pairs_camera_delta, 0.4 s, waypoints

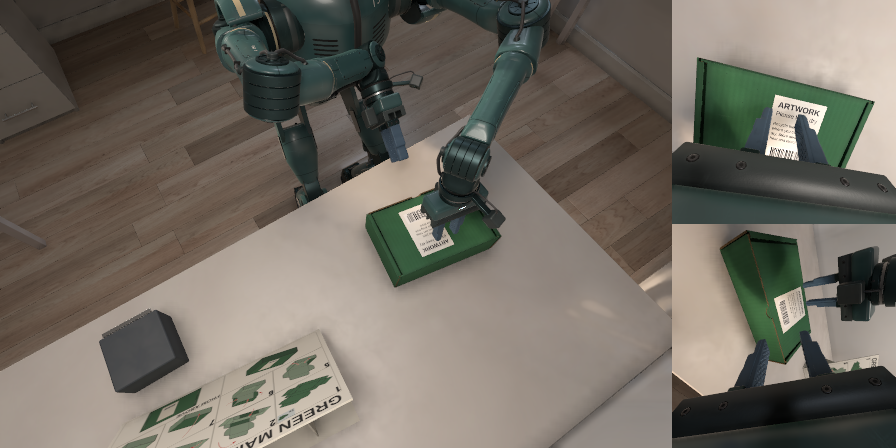R 135 -149 828, 34 93 14, 18 9 -98, 40. L 227 13 788, 8 57 82, -92 35 -16, 30. Base. Camera 836, -2 -42 -91

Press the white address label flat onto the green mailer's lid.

R: position x=+1 y=+0 z=+0 rotation rx=+0.0 ry=+0.0 rz=+0.2 | L: position x=+74 y=-59 z=-11 rotation rx=-2.5 ry=-3.3 rz=+1.6 grip=+5 | base forward=+0 left=+0 turn_left=+0.0
